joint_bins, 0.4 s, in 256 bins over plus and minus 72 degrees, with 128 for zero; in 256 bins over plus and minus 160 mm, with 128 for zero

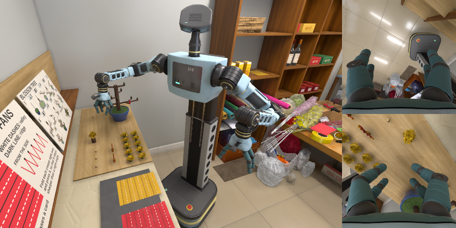R joints -29 68 27 110 73 -84 82, 386 -459 205, 15 7 -99, 30 -95 -2, 49, tips 19 -33 131, 19 33 131, -19 32 131, -19 -33 131. L joints -38 43 40 139 59 -110 102, 260 397 216, 0 0 -100, 0 -100 0, 112, tips 19 66 131, 19 -66 131, -19 -66 131, -19 66 131. Torso joints 780. Base. Camera 897 556 751, -68 -57 -47, -65 76 2

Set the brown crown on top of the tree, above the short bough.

185 116 78 106 116 118 114 112 128 128 128 128 128 128 128 128 128 128 128 128 128 128 128 128 128 128 128 255 128 128 128 128 128 128 128 128 128 128 128 128 128 128 128 128
